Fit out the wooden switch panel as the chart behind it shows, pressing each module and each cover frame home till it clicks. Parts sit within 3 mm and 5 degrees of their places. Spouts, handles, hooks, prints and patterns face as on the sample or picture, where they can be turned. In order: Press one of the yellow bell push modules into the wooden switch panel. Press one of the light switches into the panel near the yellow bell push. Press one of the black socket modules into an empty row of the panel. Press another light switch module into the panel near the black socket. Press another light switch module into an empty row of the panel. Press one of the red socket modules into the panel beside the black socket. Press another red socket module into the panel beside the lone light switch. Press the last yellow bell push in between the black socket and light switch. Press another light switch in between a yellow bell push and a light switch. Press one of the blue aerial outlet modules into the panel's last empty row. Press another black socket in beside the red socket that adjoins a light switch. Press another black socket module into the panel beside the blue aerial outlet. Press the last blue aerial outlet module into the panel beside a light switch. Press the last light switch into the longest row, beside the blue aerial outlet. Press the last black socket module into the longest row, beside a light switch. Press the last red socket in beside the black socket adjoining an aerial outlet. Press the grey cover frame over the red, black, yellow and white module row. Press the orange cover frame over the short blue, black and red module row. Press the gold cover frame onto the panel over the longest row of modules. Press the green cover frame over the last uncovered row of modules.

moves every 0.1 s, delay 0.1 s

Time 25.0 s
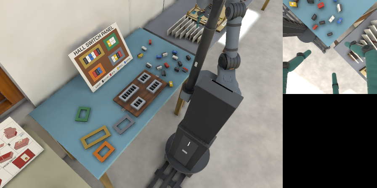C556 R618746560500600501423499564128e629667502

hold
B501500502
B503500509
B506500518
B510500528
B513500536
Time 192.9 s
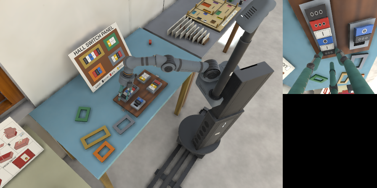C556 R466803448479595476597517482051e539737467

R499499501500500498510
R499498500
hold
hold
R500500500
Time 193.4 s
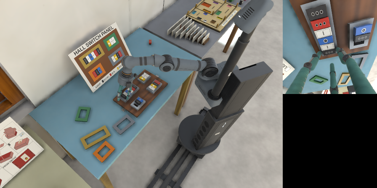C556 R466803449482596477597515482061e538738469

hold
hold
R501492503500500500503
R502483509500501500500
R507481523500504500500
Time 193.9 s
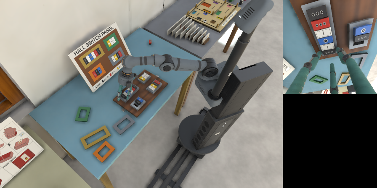C556 R466802449481596477597515483061e538737469

R512485536500506500500
R517490547500508500500e518466516
R518496554500509500500
R519499561500510500500
R520500560501510499500
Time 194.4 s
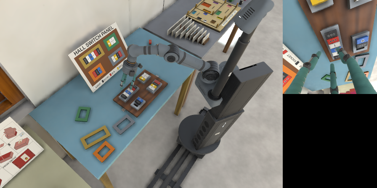C556 R472795470478595479594515471064e546721476

R520500558501510499500
R520501559500510499500
R519500560500510500500e512496529
R519500561501510500500e511500528
R520500559501510499500e510501529
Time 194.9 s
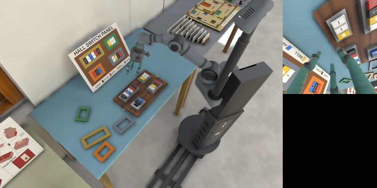C556 R483795503475595483587515453064e554715491

R520500559501511499500e509504530
R519500560500511500500e509506532
R519501560500510500500
R520501561500510500500
R519500560500510500500
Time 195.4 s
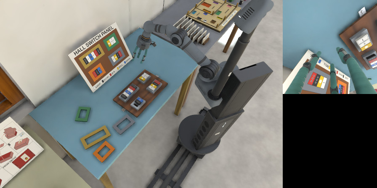C556 R493795536473596489576514437064e560717509

R519500559501510500500
R520500559501510500500e509510537
R520500559500510500500e510513539
R519500560500511500500e510512542
R519501560500511500500e511515543
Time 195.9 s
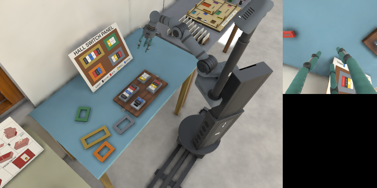C556 R504795569472596494563514424064e565721530

R519503559501510500500
R518509555501509501500
R516515549500508501500
R511515535500506501500
R505511518
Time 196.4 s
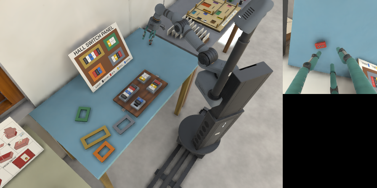C556 R514798599471596499548514413064e572731554

R500506505
R498503500
R500502501501501500500
hold
hold
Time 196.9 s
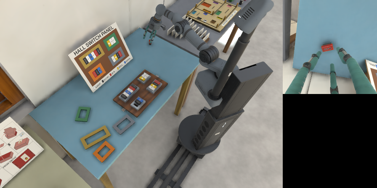C556 R515802604471596501546515412064e573735557

hold
hold
R500503501
R500506501
R500509501
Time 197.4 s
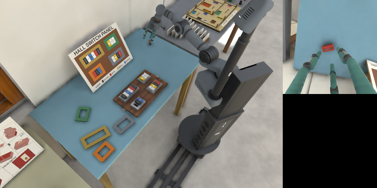C556 R515803604471596501545515412064e573735557

R500511500
R500509500
R500506500500499500475
R500503500
R500502500500500500500
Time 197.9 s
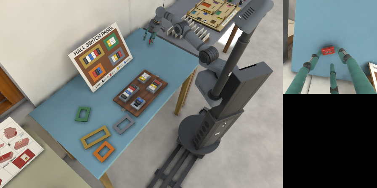C556 R515807604471596501546515412062e573737557

R500501500
hold
hold
hold
hold
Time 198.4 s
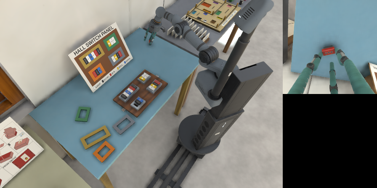C556 R516807604471596501546515412051e573737557

R499492498e499498498
R498482492500499500500e498490492
R496468476500496500500e495475479
R493460458500494500500
R491469445500492499500
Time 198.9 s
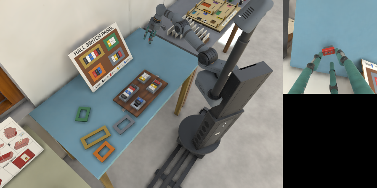C556 R514798598470595500549515414051e572732553

R490483438500490499500
R490495437499490499500
R491499438499491499500
R491500438499490499500e496488455
R490499437500490499500
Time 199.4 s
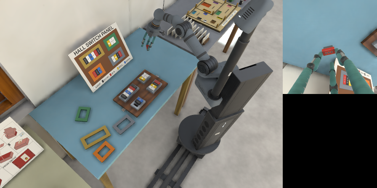C556 R509791561470595494564515425051e568715521

R489500437500490499500
R489500437499490499500
R490500439499491499500
R490500438499491499500e499494461
R490499438500490500500e498491464
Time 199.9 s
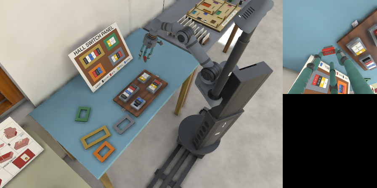C556 R503791527473596489577514438051e568709499

R490499438500490500500e498482468
R490499439499490500500e497480472
R490500439499490500500e496484473
R490499438499490500500e496486474
R490499437500491500500e494490473
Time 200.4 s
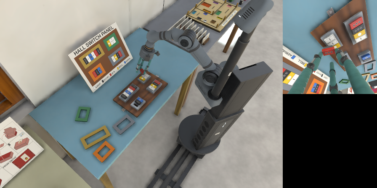C556 R498791492475596484587515453051e566700482

R490500439500491500500e494494474
R490500438499490500500
R490500438499490500500
R489499438499491500500
R490499438499491500500
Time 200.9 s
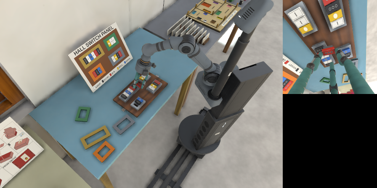C556 R493790462479596480594514468051e564699470

R490500440499491500500
R491504446500491501500e488506480
R493508457500493501500e490506485
R496509475499496500500e493508490
R498508490
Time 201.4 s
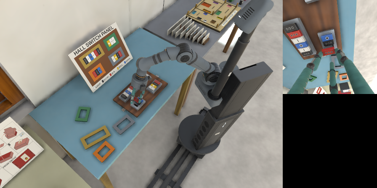C556 R489793433482596477597514482051e558703456

R499505498
R500503501
hold
hold
R500500500
hold
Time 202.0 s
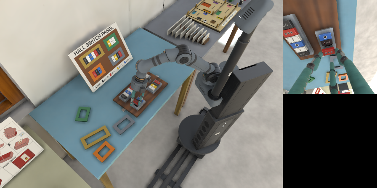C556 R489795432482596477598514483051e557705455

hold
R499504500
R499508500500500501500
R499509500
R501507500
R501506500501500500500
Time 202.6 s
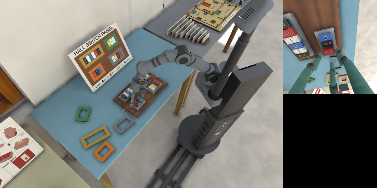C556 R488798432482595477597515483051e556706455

R500506500
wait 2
R500500500
hold
R500501500
R500506500
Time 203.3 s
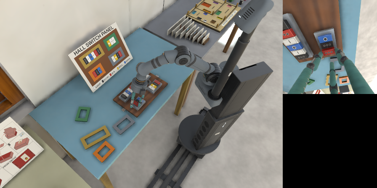C556 R488800432482596477597515483051e556707455

R500512500
R499515499499500500500
R499516499
R499518498499500501500
R499519498
